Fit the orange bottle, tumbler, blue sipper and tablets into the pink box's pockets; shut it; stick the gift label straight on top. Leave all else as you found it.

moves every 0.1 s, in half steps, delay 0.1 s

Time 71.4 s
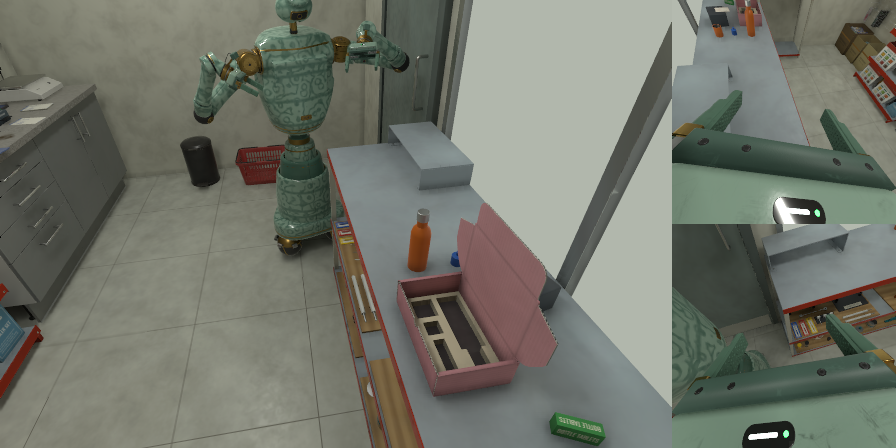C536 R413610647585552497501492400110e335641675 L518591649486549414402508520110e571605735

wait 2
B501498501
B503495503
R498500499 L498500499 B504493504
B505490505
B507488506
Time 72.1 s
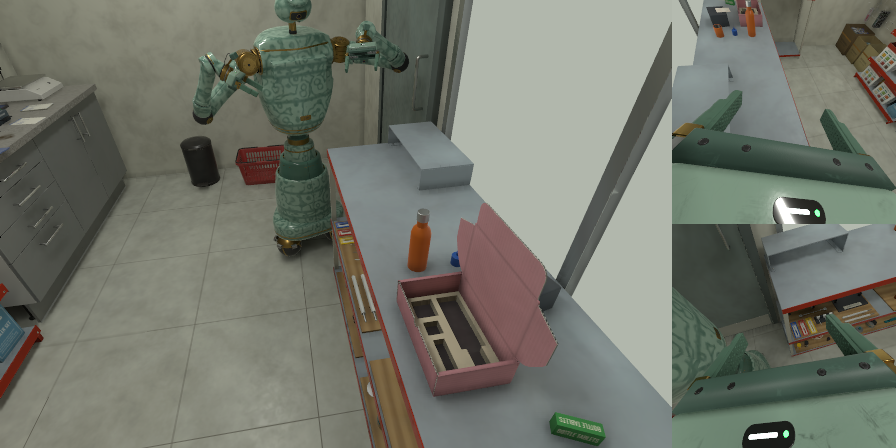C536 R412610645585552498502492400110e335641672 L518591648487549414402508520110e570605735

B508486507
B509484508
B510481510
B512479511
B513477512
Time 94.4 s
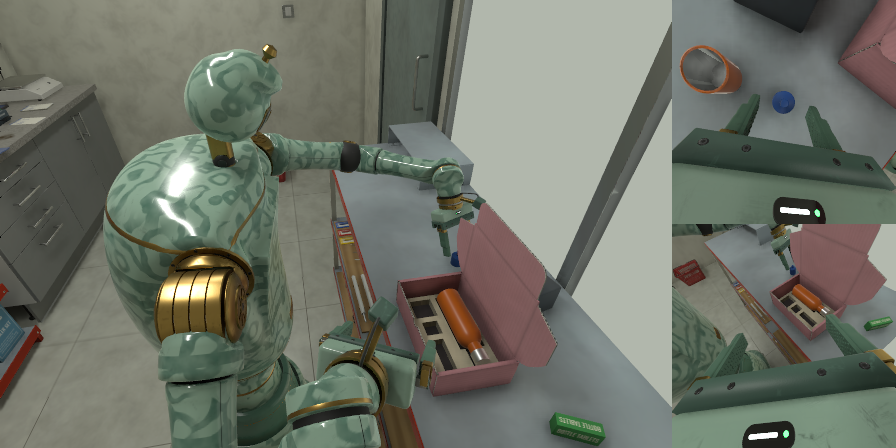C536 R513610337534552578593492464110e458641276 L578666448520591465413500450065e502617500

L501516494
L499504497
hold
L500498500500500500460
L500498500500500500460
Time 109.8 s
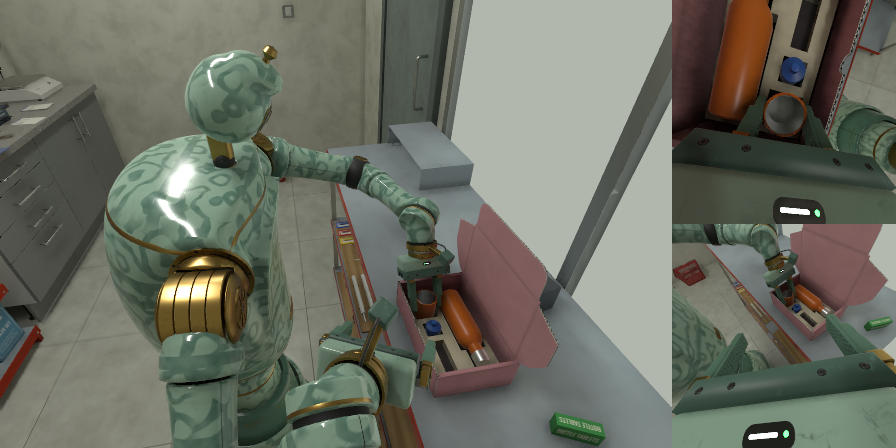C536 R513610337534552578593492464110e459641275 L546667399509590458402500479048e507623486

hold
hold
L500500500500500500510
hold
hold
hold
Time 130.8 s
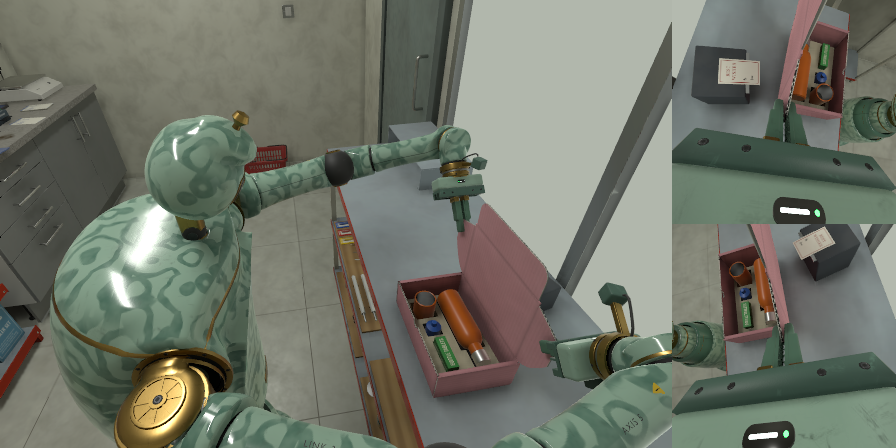C536 R582634349488575566598500518004e522601285 L570631427510575434401500484004e494608466

hold
hold
hold
hold
R496500500501510498507 L496500500498490499507
R491500499501522498500 L492500498498478499500
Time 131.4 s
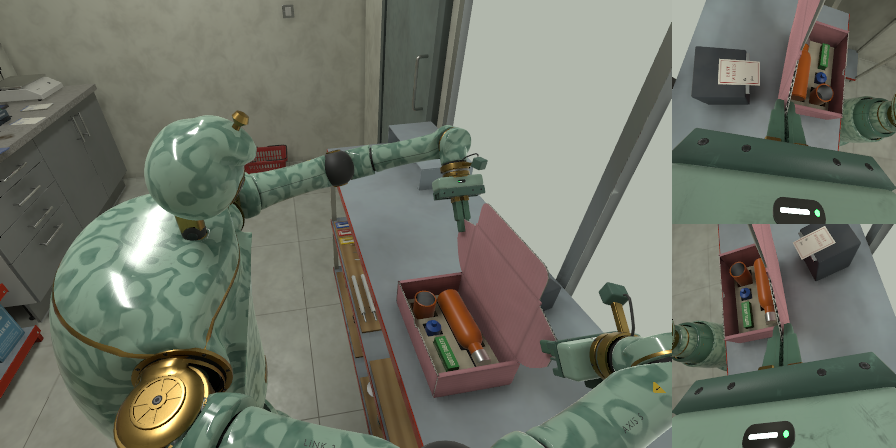C536 R582634349488575566598500517002e522601285 L570631427510575434401500484002e494607466

R487500499503530499500 L488502497498470499500
R486500501503534499500 L486502496498464499500
R485500503503538499500 L487500495497462498500
R485500503503538499500e473502447 L487502495496462500500e468538530
R485500503503538502500 L488502493497462501500
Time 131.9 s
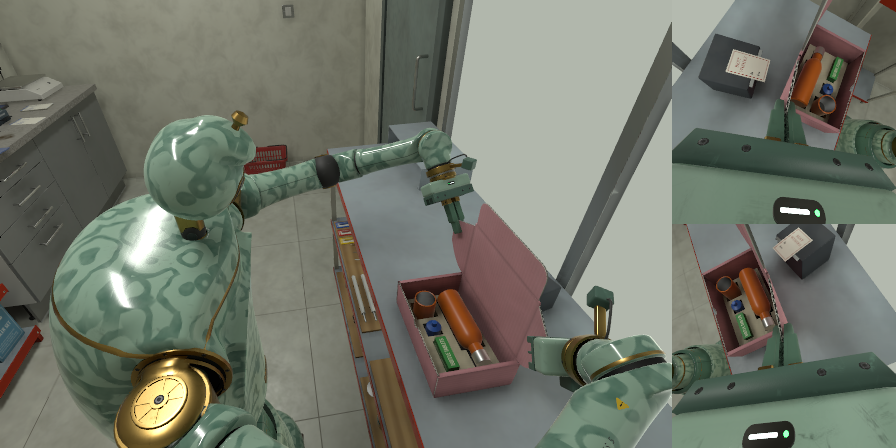C536 R579634349509574567599498489003e516604270 L567631426530574439410501457003e485616477

R484500504502538501500 L488502493498460499500
R484500504502538501500 L487502490498460499500
R484502504502538501500 L487502490498460499500
R485502505500538500500 L488502488501462498500
R484502507500538500500 L488502488501462498500
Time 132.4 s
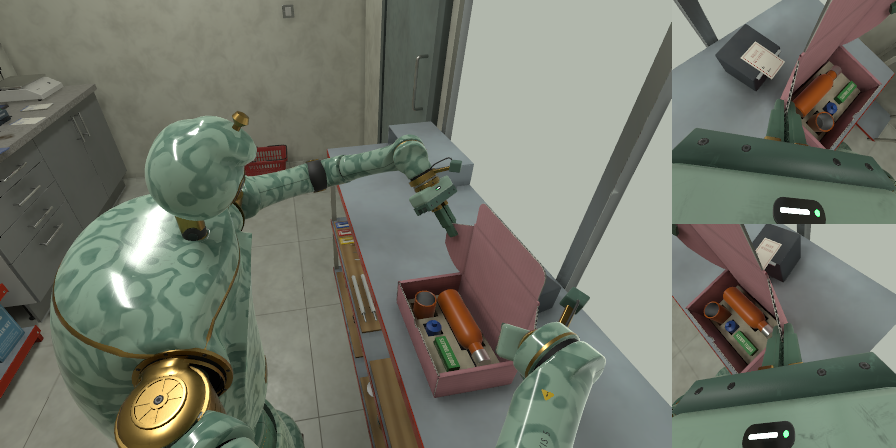C536 R575634350533572561589498454003e511603261 L564631424551572453431502428003e478622482

R484504507500538500500 L488502488500460500500
R484504507500538500500 L489504487501462498500
R485506510500538500500 L489504487501462498500
R485506510500538500500 L490504485501462498500
R485508510500540500500 L490504485499462497500
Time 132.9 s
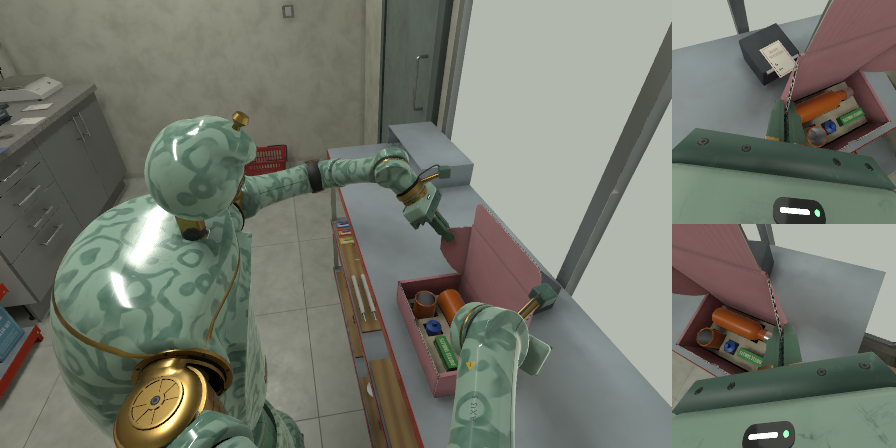C536 R571634352555570546567496426003e511600261 L560631420566571475461503408003e478622482

R485508510502540501500 L488504484499462497500e522476483
R485510510502540501500 L489506482498462499500e526458483
R485510510502538501500 L489506482497462501500e527442481
R484512512502538504500 L489508482497464501500e527428477
R484514512504540505500 L489508482496464500500e526420471
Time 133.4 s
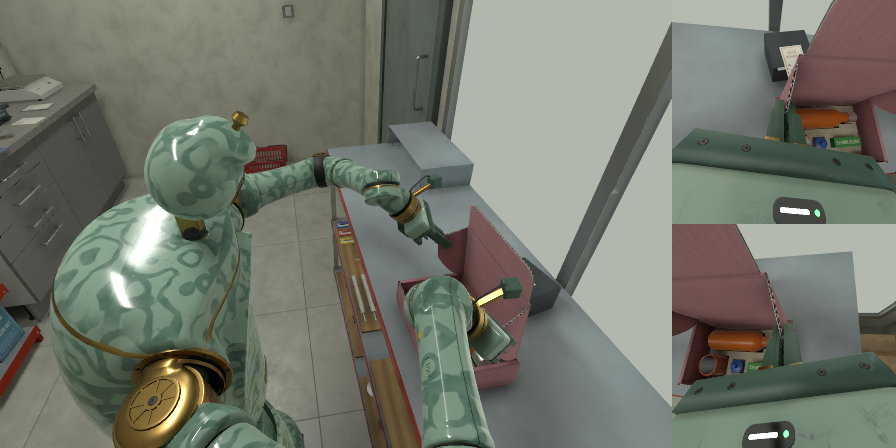C536 R567635355569568525536497407003e516597270 L558632416573568500498502400003e484614478

R482516511507538504500e518478552 L486512480496464500500e526426467
R481520510509534505500e512474546 L483514481493468500500e524440463
R468534502509522505500e505478526 L470528485492482502500e509468484
R459548495507508504500e499484506 L459542487495498501500e496484502
R458556489500494504507e496494491 L457552494501510503500e489488515
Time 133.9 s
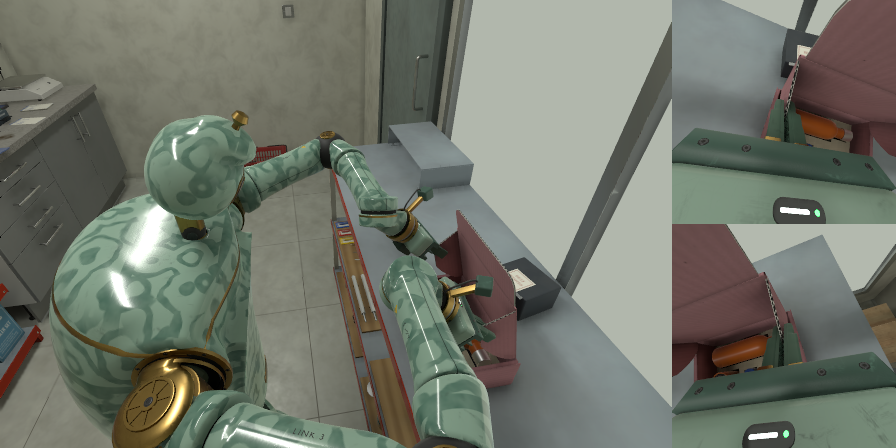C536 R561639358574567507507503400003e519590282 L553636412572567517527496404003e490597471

R465556484494486506500e496508484 L463552499504516505500e487486514
R477544484491484504500 L475540504510516506500e492486507
R486528487489486503500 L488524505511514504521e494492506
L494512503507508504500e497494501
R498506496
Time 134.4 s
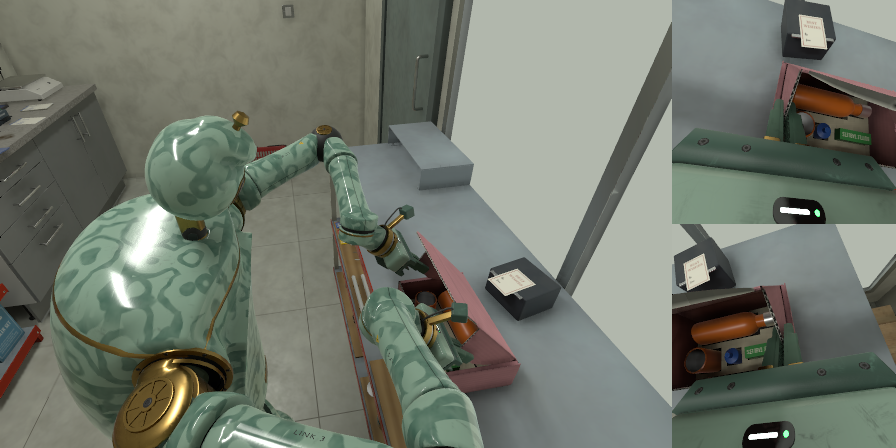C536 R553650355573567512518499402003e519590279 L545647412573567511515500401018e487594474

R499502497499500502500
L497496498501500503500
L480478495498498508500
L462462494493496512510
L459460504484496516500
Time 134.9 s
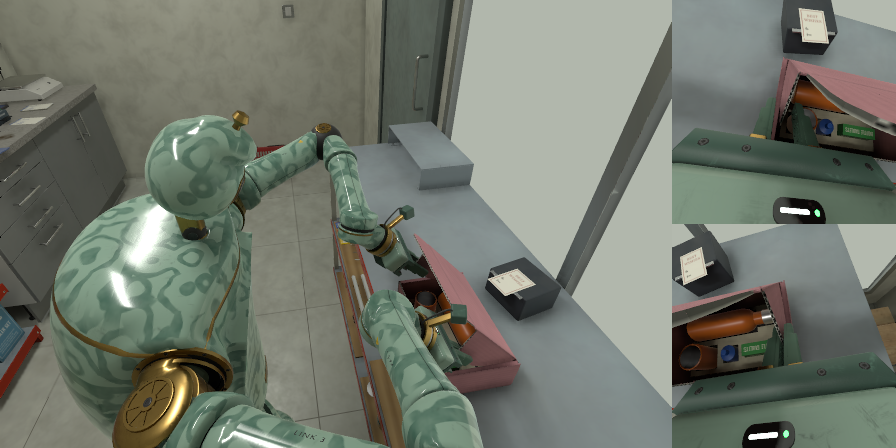C536 R553651355573568513519498402003e518590279 L543646412571570511515501401024e486592474

L466464515474498517500
L474472524466498515500
L479478527464498514500
L483478529464498514500
L484478528464498514500
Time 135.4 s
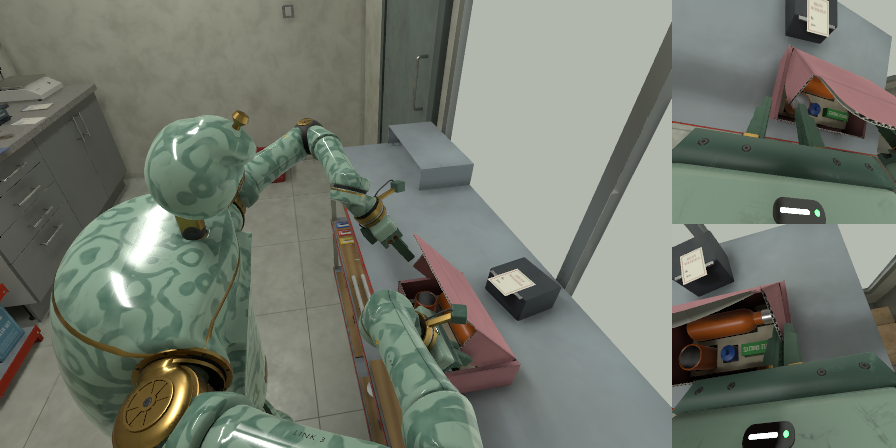C536 R553651355573568512519498402003e518590279 L534637416560580494518479404034e474594486

L488482521464498514500
R498502499499500502507 L492486514463498516500
L497490505465500517500
L501494498465500517500
L503494495465500517500
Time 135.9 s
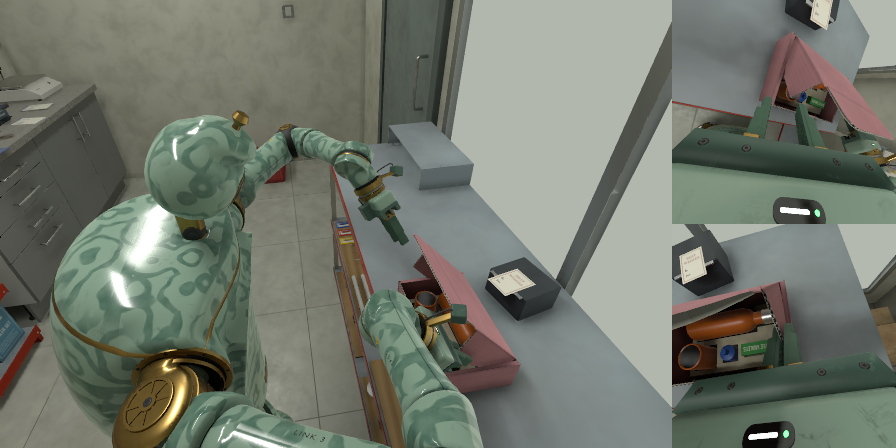C536 R553651355573568512519497402003e518590279 L531633421549581467524451416034e461601495

L503494495467500518500
L503494495467500518500
L502494497467500518500
L502492497467500518500
L502492497465498517500
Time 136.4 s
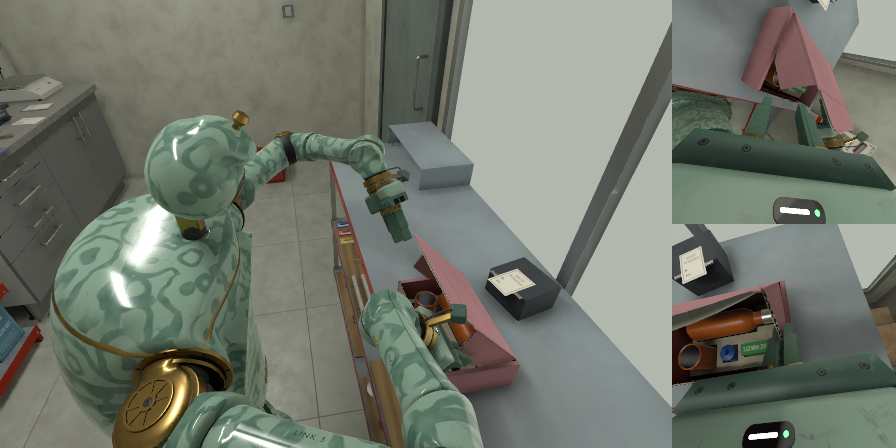C536 R553651355572568512519497402003e518590279 L532631420536573442534432436034e458607497

L502492497465498517500
L502490497467500518500
L503490495467500518500
L505492496467500518500e501516498
L504490498465500517500
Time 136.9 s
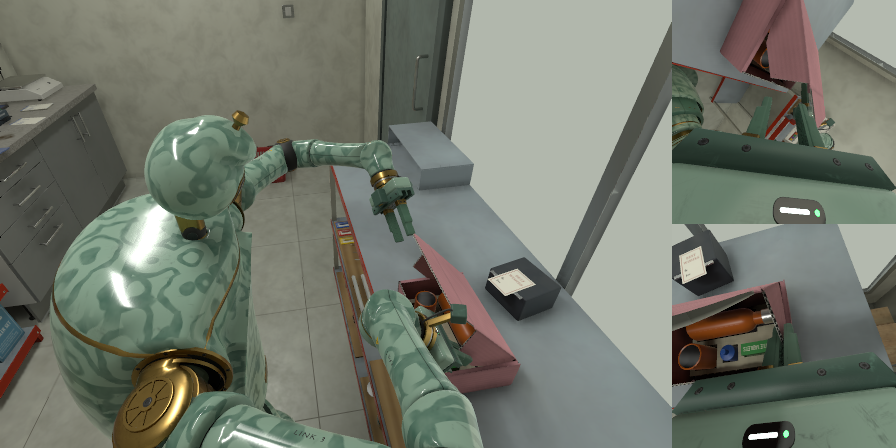C536 R553651355572568512519497402003e518590279 L533629419525555421547421460034e457613497

L504488498465500517500
L504490498467500518500
L504490498467500518500
L504488500467500518500
L504488500467498518500
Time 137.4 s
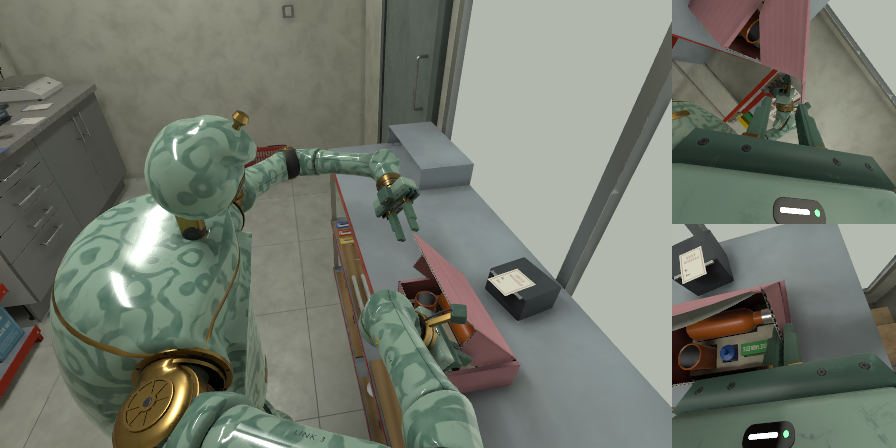C536 R553651355572568512519497402003e518590279 L535626418518531407561422486034e458619496

L504488500465498517500
L504488500468500516500
L504492500474500513500
L503494499482500508500
L500496500491500504500
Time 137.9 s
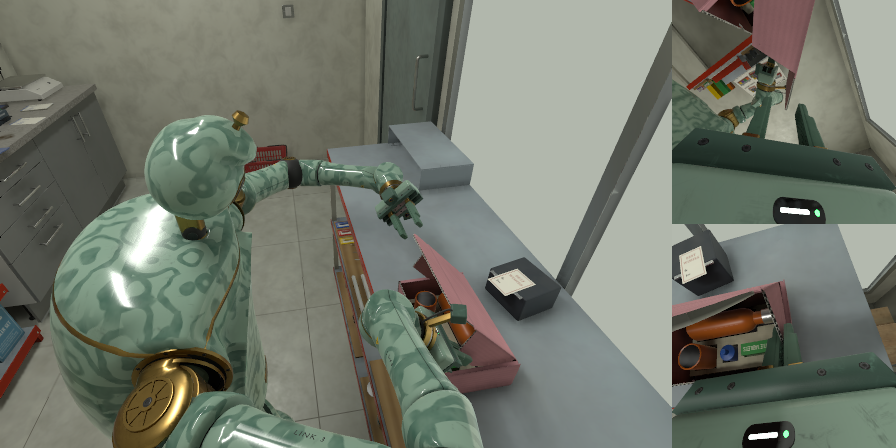C536 R553651355572568512519497402003e518590279 L536623419516504401572431509034e458626494

hold
hold
hold
hold
R500500500502502501490 L505494480498498499496
L507488460499496497486
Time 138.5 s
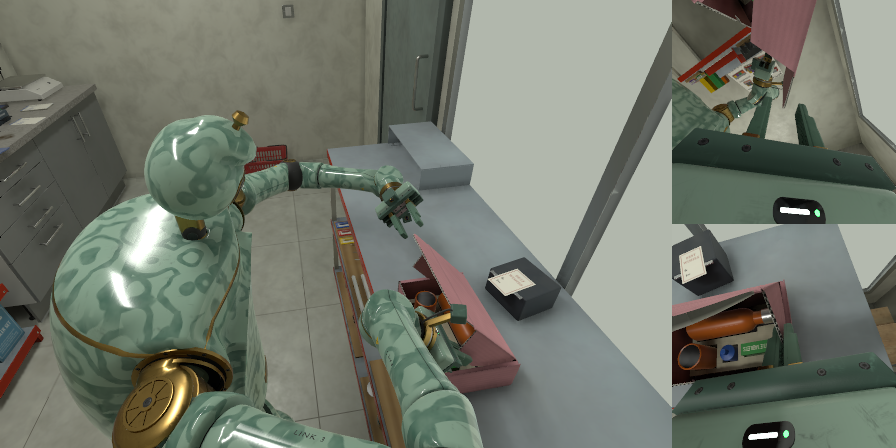C536 R553651355572568512519497402003e518590279 L537623418516500401573433512034e458627494

L508490454
R499500497499500502500 L508494458
L506498462
L505500468
L502498480
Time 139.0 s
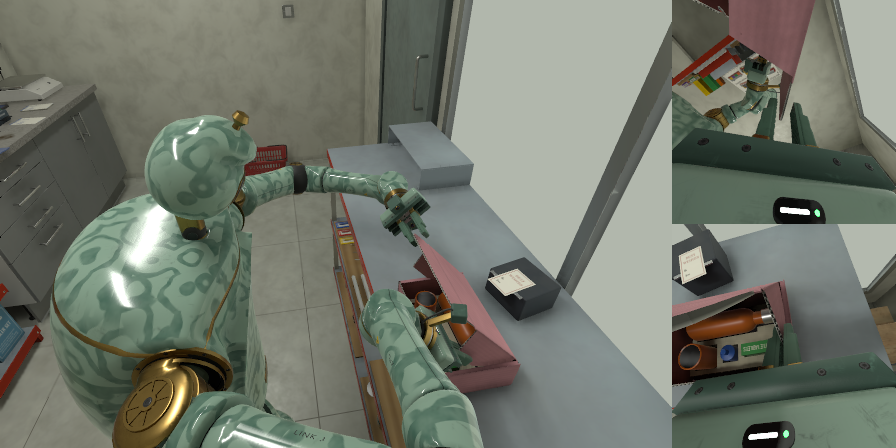C536 R553651355572568512519497402002e518590279 L539621407517500402572432513020e463628491

R500502500 L500498493
hold
L500500500500498500480
hold
L500500500500500500500
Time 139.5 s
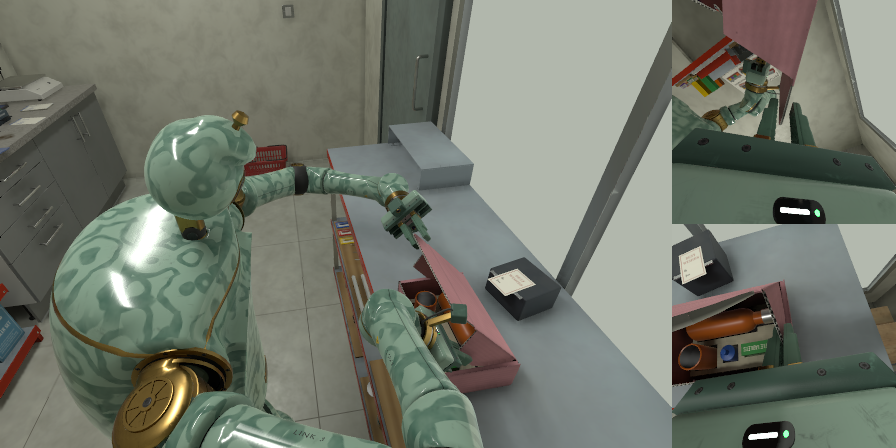C536 R553651355572568512519497402002e518590279 L539621405518500402572432513004e464629490

hold
R498502499502500501514
L500498500
R500498500
R500498500
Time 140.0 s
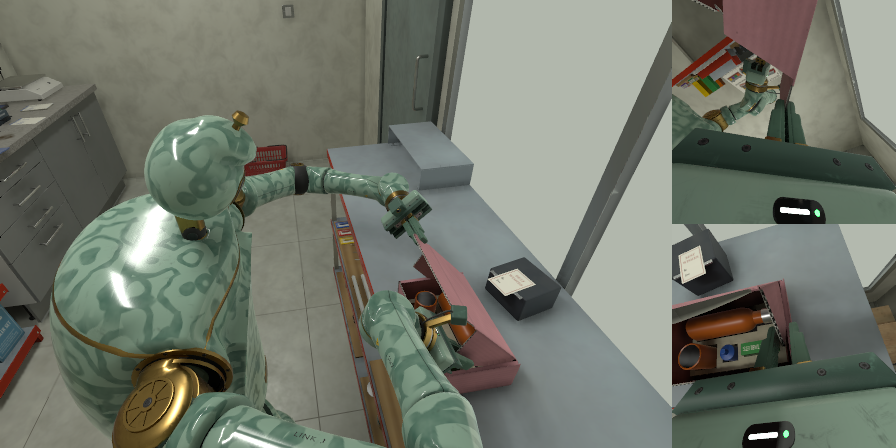C536 R553651354572568513519498402016e518591279 L539621405518500402572432513002e464628490

R498494499 L498500499
R483478497499502506500 L496502500501500491500
R465460493499500513500 L494504499502500480500
R455446478497492517500 L494506499503500471500
R454440459494484518500 L491508499506500466500
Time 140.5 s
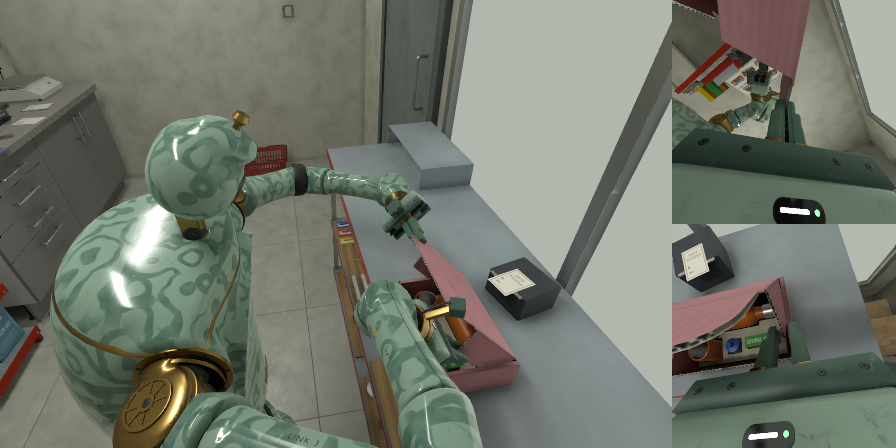C536 R548645353567573512519498402016e517588277 L539622405517500402565425511002e464629490

R459442444490476517500 L491508499505500464500
R464446442487472514537 L492510498505500464500
R474448464488468505500 L494510499506500462500
R483448490490466497500 L494510499506500462500
R487450506491466492500 L494510499506500462500
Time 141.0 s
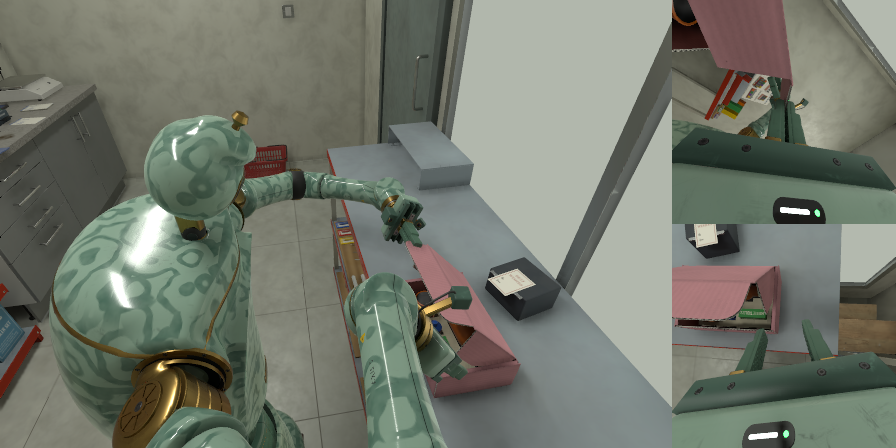C536 R539630341556580520543492410053e504582259 L537624405518500402537407507002e462633490

R487450514491466488500 L494510499506500462500
R490452517492468486500 L496510500506500462500
R491454520494468487500e486482496 L496510500506500462500
R493462528494466487500 L497510498506500462500
R495470541491466488500 L497512498508500463500
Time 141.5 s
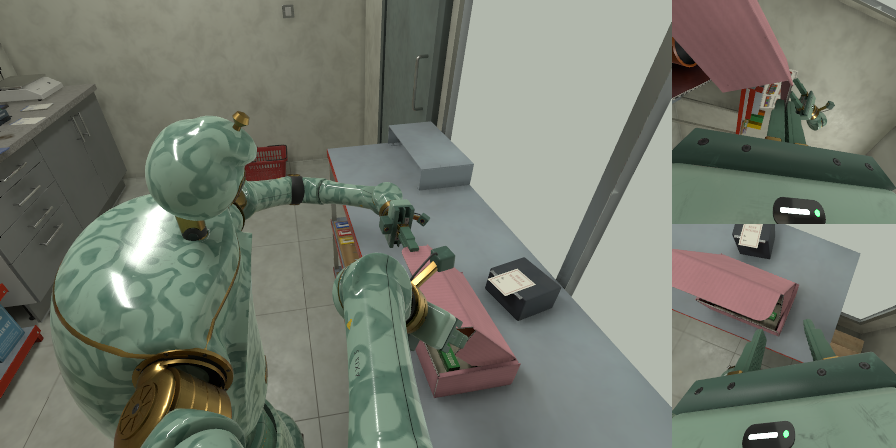C536 R537617346557576532567479429053e500578256 L536628405518500402503400501002e460637489

R498482552488468488500 L497512498507500465500
R500490560488468488500 L498512499507500465500
R502492564490468489500 L498512499508502463500
R502494564489468491500 L498512499506502462500e500506496
R502498564487468490500 L500514500508500463500e500506496
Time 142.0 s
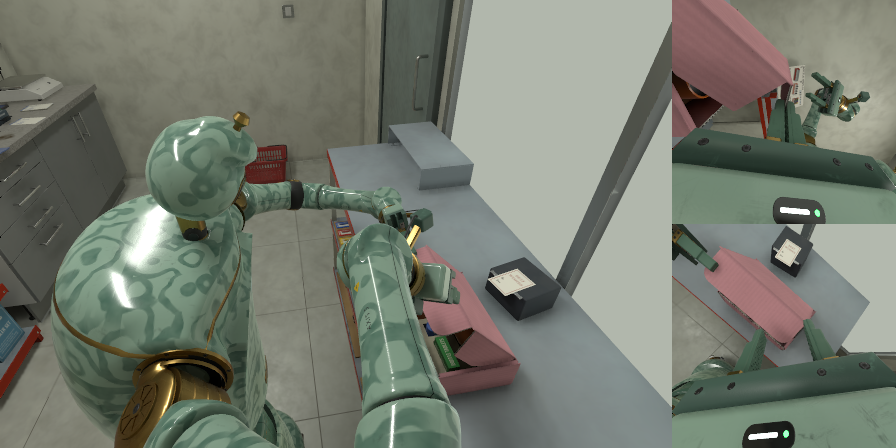C536 R537614361553574541583465456053e505573265 L536631405518500402470405495002e459640488

R501502566487466490500 L500512500508500463500
R503512567488466493500 L502512501508500463500
R505522570488468493500 L503512499508500463500
R504528572487468495500 L503512499508500463500
R504530572486468496500e524504562 L504510500507500465500
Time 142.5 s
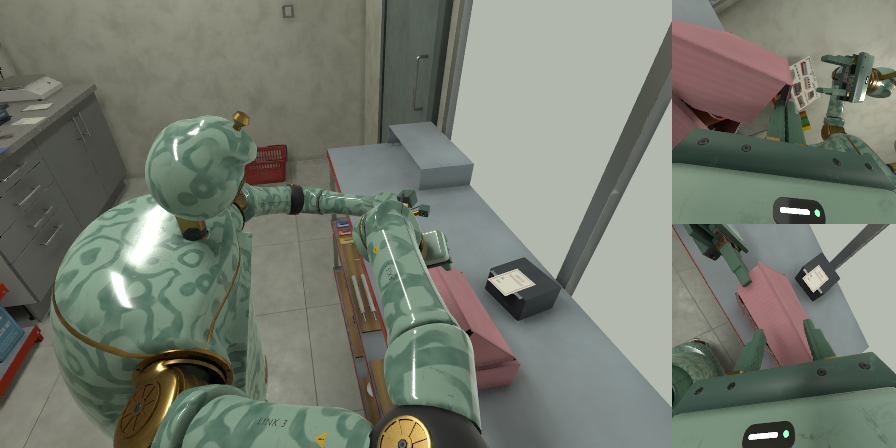C536 R538617380545576546588455489053e512572280 L536635405518499402440421490002e459643486

R506530566489468496500e519506562 L504506500506500474500
R507530560489472496500 L500504500506500482500
R509530540492482498500 L498500499502500497500
R513532521497492498500 L496496500500502512500
R514532508 L494494499500502521500
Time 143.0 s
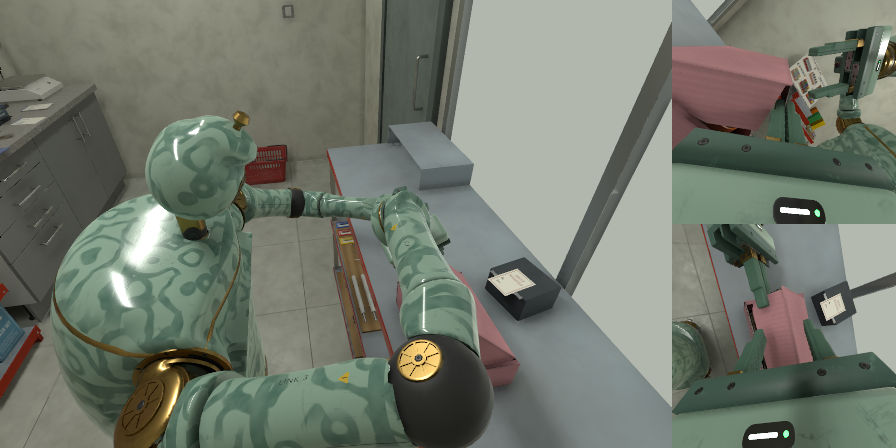C536 R540626396536581547587453515053e517574296 L537636405518499402429431488002e459646485

R512528503 L492494498498502524500
R507514500 L494494499499502522500
R503504499 L496496500500502516514
L497498498500500507500
hold
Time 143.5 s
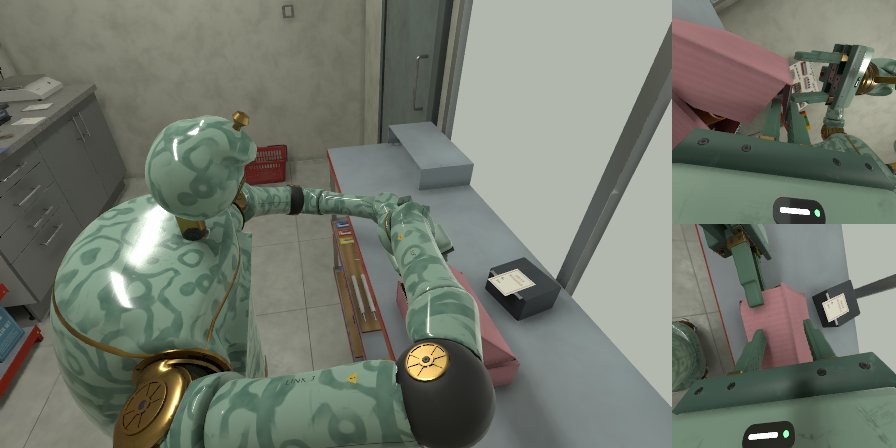C536 R542631396536580548587452515053e519577298 L536635405518499402443418490016e459644486

hold
L500500504
L495500529
L494500554502500501500
L509506563509494508500
L530512559519486516500
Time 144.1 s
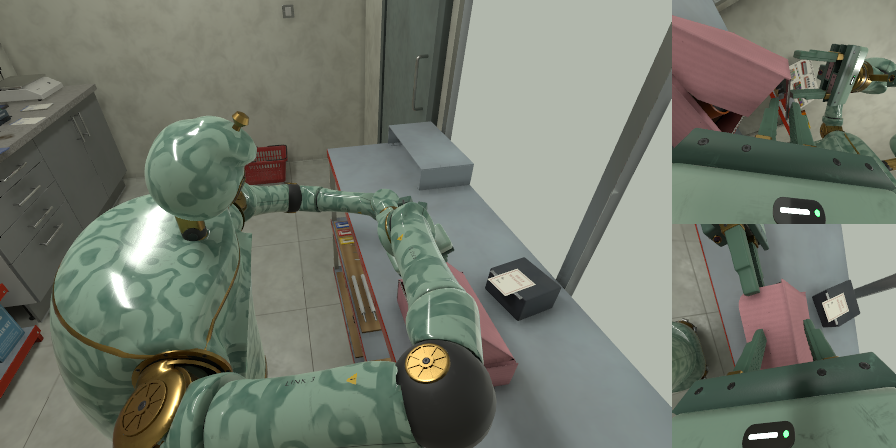C536 R542631396536580548587452515053e519578298 L535635410518500402444418490016e457642488

L543514546524482519500
L549514535526480520484
L551516527526480520500
L554520522527478521500
L558522515527478521500
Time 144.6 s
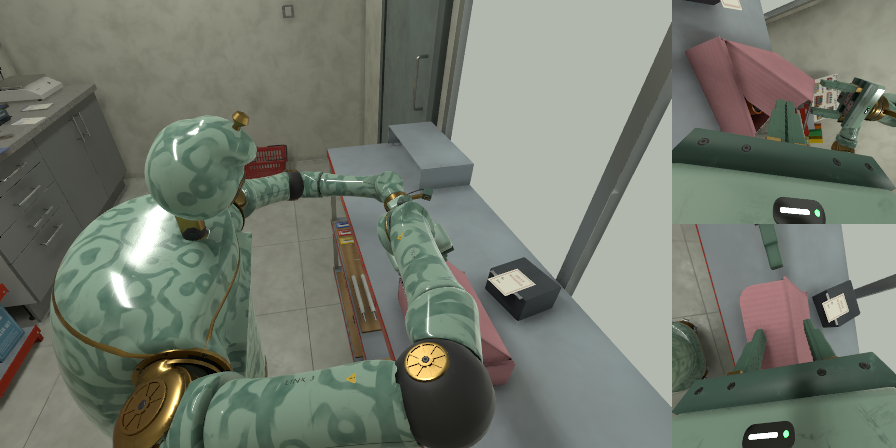C536 R542631396536580548587452515053e519577298 L547639423531524408462415465000e459633491

R500500500500498500500 L560522512526480520500
L558524511526480520500
L559526506528478519500
L560530493528478519500
L562536481527480521500
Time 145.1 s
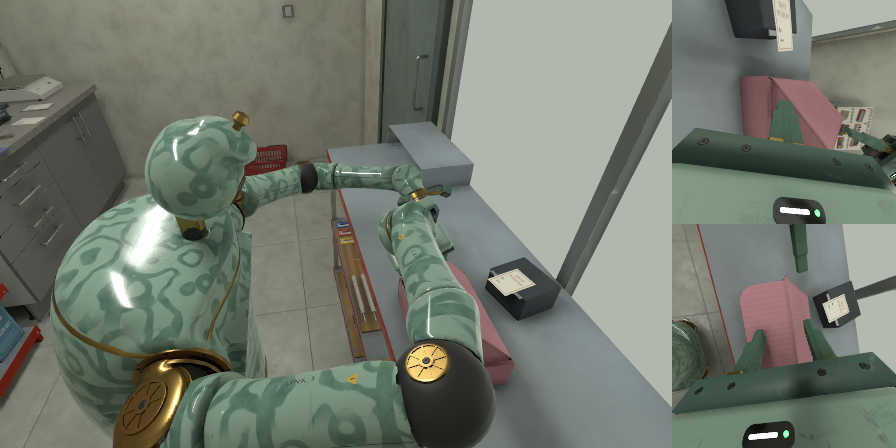C536 R542631397535580548587453516053e519578298 L563646426541552425487422439000e471625487

L563542467526480520500
L559542458524480519500
L539540453520486514500
L514534452512492507500
L493524464
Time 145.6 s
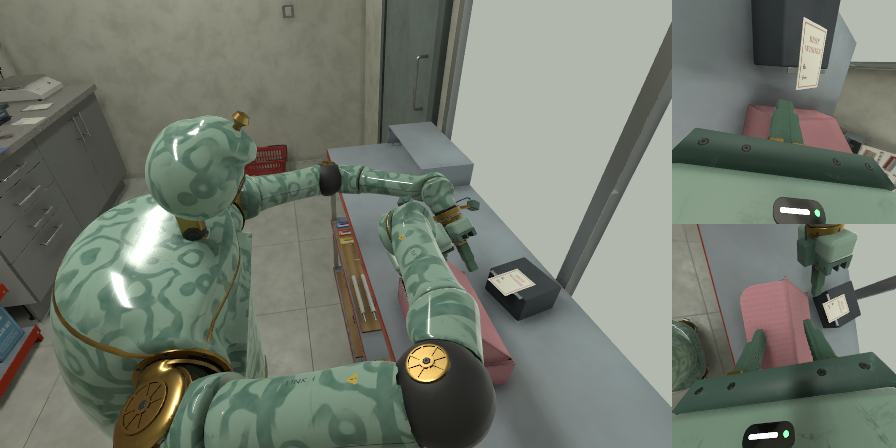C536 R542631397535580548587453516053e519578298 L578656418540573445512436424000e488619473

L481514477
L484504491
hold
R500500500
hold
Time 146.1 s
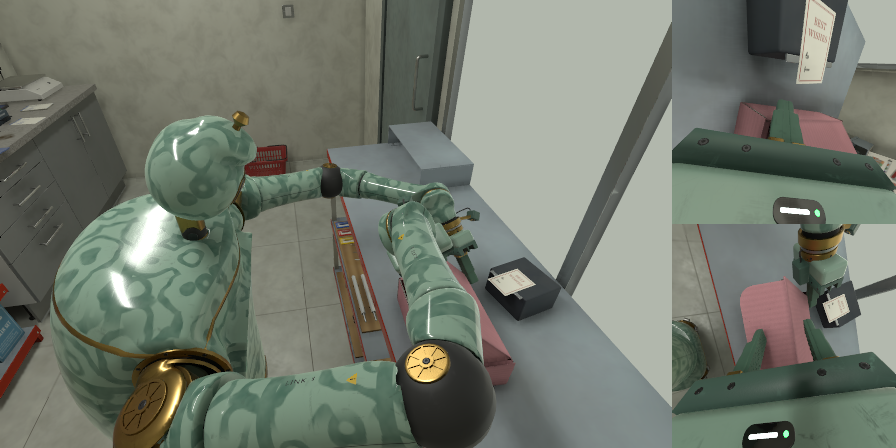C536 R542631396535581548587453516053e519578298 L577659413541574448513438423000e488620472

hold
R498516503500506500500 L498504492499504502500
R498534508500510500500 L498506487499510502500
R501546510500508500500 L499508486499512502500
R505550507 L501508487499508502500
R507550504501502498500 L499506490500506500500
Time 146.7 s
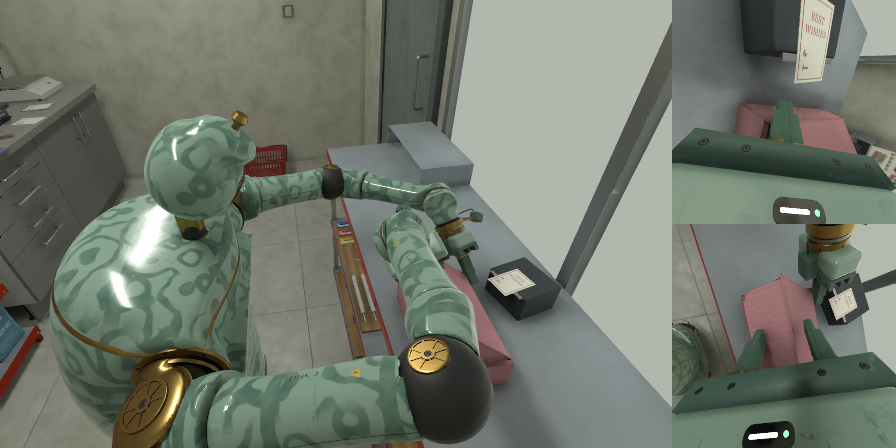C536 R542638398537581546588453512053e520580300 L577660412538575445509438422000e489620470

R506546501
R502540501
R500538500 L500504493499500502500
R498532499
R497528498
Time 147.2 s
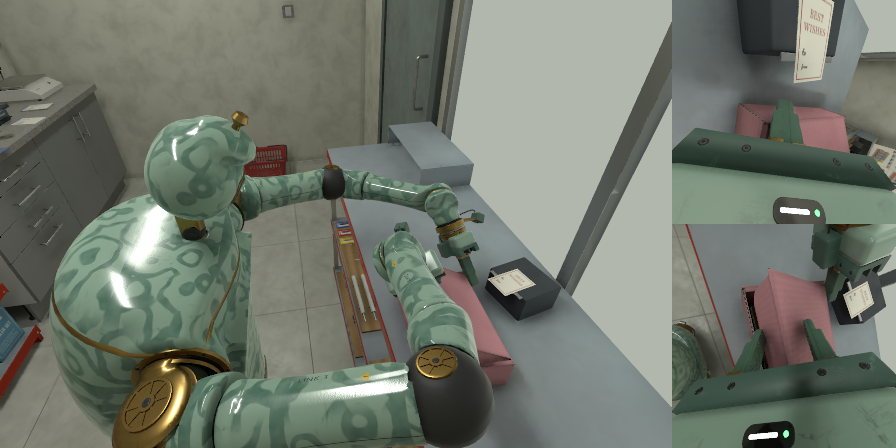C536 R541648398538580546587453511054e522586302 L577660411537575445508438422000e490620470

R486522496500500500497
R475516495
R473526496
R479538497
R485540498
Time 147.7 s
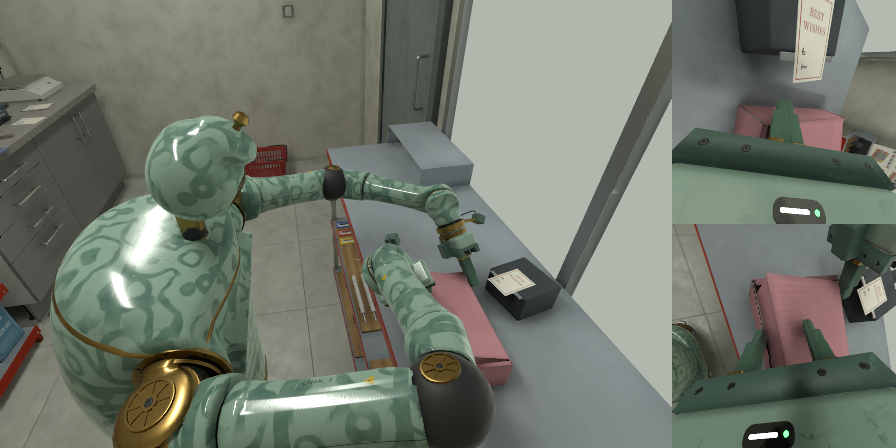C536 R537655397538580546587452511052e523589302 L577660411537575445508438422000e490620469

R491536499 L499500497
R496530500 L503486506
R498520499 L507468516
R498510499 L504452521506504497500
R497500501 L496448519515510495540
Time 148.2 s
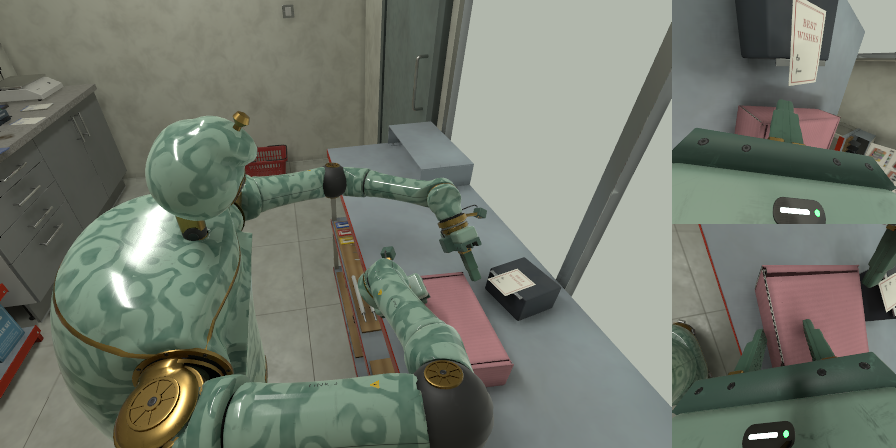C536 R535662397538580546587452511052e524594303 L578656413537575445508439421000e490619470

R493478500e495476504 L499466502521514491540
R490454497499502502460e492460498 L502488485527516490525
R499444486500510507460 L502496476529518489500
R510452476503518515466 L503498479531518490500
R521470468505524519500 L503500483531518490500
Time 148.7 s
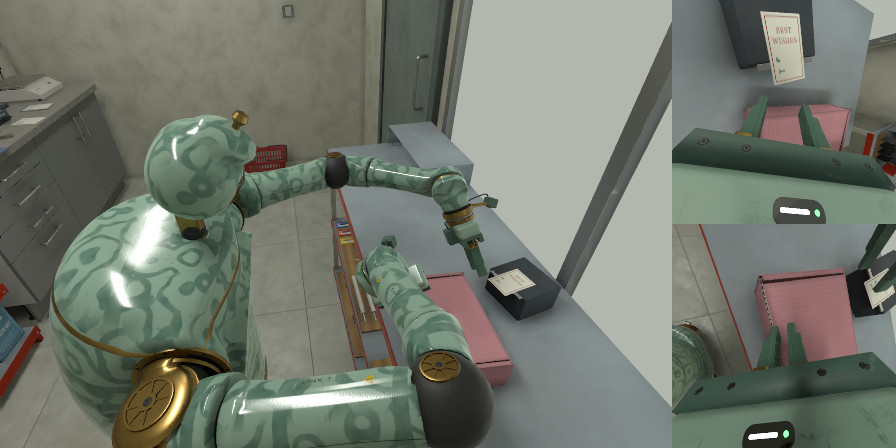C536 R535653395537581545589456506000e523588302 L578650411537583459491459409043e493610467

R529488466506526522500 L503500488528518491500
R532496465506526522500 L502498492528518491500
R532496465504526521500 L503498495529518489500
R532496465504528521500 L502498497529518489500
R531494467507528520500 L502498497529518489500
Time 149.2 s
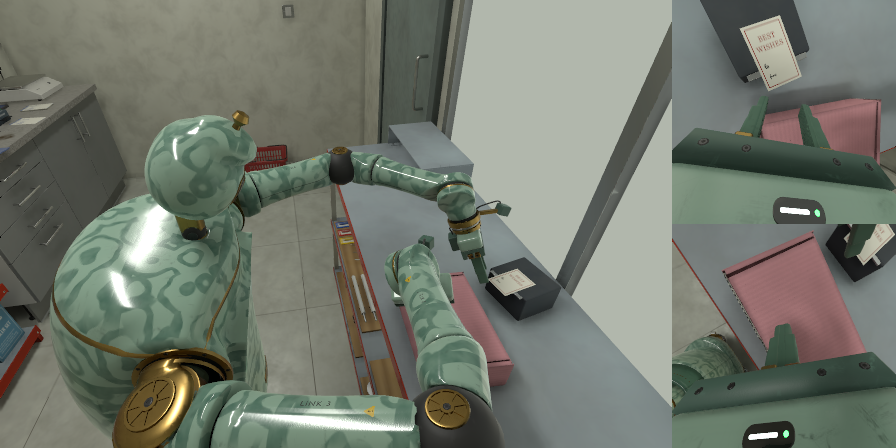C536 R543650386531586540595475481000e522589293 L580650409539589477472487405043e496604461

R532496465507528520500 L502498497529518489500
R530496464504526521500 L501498494529518489500
R529496466504526521500 L502498497529518489500
R531496467506528522500 L502496497529518489500
R531494467506528522500 L502496497528518491500
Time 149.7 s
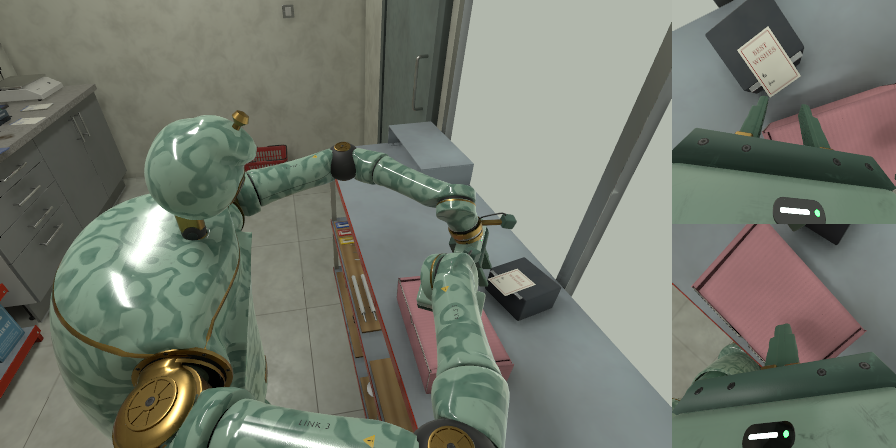C536 R552649376523590537589496456000e521592286 L580650408546589495457517412043e498598456

R531494467504528521500 L503496495528518491500
R531496467504526521500 L503496495529518489500
R529496466506526522500 L502496497529518489500
R529494466507528520500 L503496495529518489500
R531494467505528519500 L503494495529518489500
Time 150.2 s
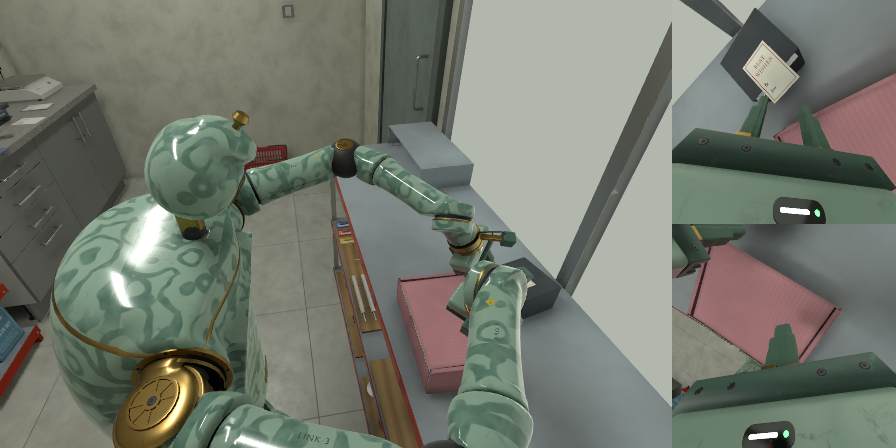C536 R561648367513592537574516434000e520594282 L581649407554583510445545429043e500594451

R531494467504526521500 L503494495529518489500
R531494467506526522500 L503494495529518489500
R530496469506528522500 L502494492529518489500
R529494470505526519500 L503496495529518489500
R523494476504520514500 L503494495528518491500
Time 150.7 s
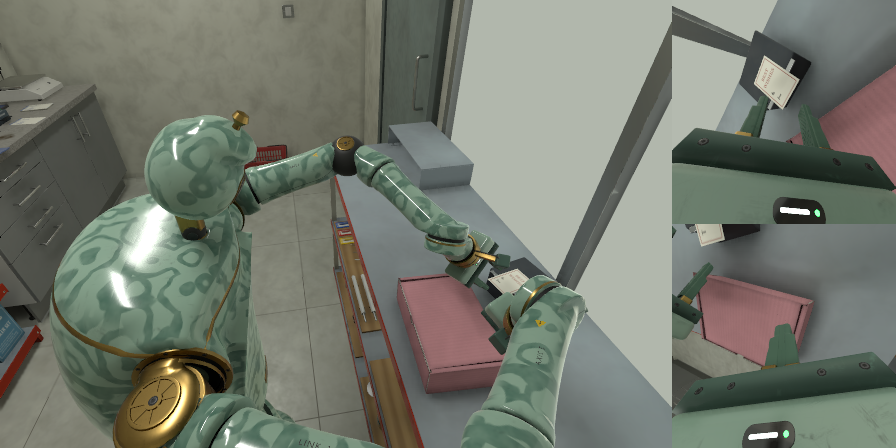C536 R570647358505592539549532419000e520596281 L583648405565572522441567455043e500589446

R516496484503514511500 L503494495528516491500
R508498491 L501494494523512493500
L500496496515510495500
hold
L500498500
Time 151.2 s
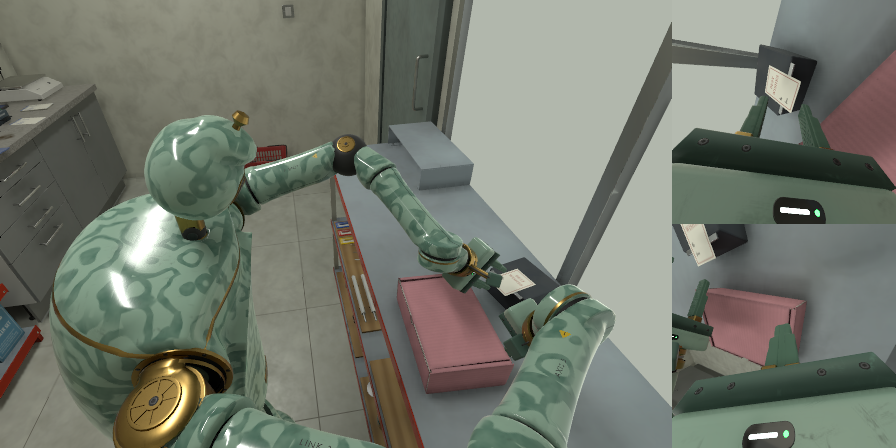C536 R573647355502591541540537416000e520597281 L583647404573563527441578478043e501587441

hold
L498500499501500498500
hold
hold
hold
